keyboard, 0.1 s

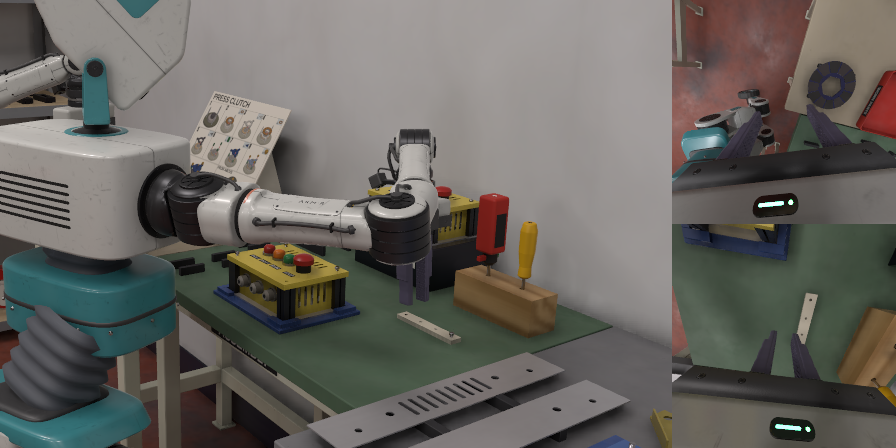R 153 522 1396, 5 100 -8, 80 1 60, 27. L -509 430 1756, 0 100 0, 50 0 87, 84. Base. Camera 598, 1 27 96, 100 -3 0

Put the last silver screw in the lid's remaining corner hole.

R> d17 f8 s4
